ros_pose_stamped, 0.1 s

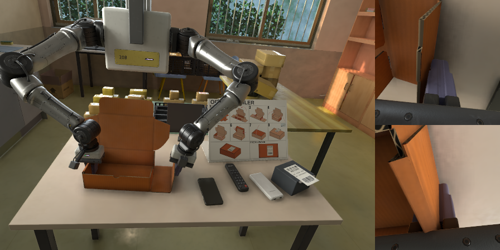R 461 -137 829, 0 0 -100, -5 -100 0, 8. L 477 203 846, -1 -25 -97, 10 96 -25, 0. Base. Camera 1216 137 1436, -88 11 -45, 7 99 9
right_pose: {position: {x: 0.4610, y: -0.1367, z: 0.8286}, orientation: {x: -1.000, y: 0.026, z: 0.000, w: 0.002}}
right_gripper: {position: 0.0085}
left_pose: {position: {x: 0.4775, y: 0.2026, z: 0.8460}, orientation: {x: -0.048, y: -0.991, z: 0.127, w: 0.000}}
left_gripper: {position: 0.0000}
base: {forward: 0.0000, left: 0.0000, turn_left: 0.000}

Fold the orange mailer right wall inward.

right_pose: {position: {x: 0.4593, y: -0.1356, z: 0.8240}, orientation: {x: -1.000, y: 0.025, z: 0.001, w: 0.011}}
right_gripper: {position: 0.0000}
left_pose: {position: {x: 0.4756, y: 0.1840, z: 0.8721}, orientation: {x: -0.037, y: -0.998, z: 0.055, w: -0.001}}
left_gripper: {position: 0.0400}
base: {forward: 0.0000, left: -0.0001, turn_left: 0.000}
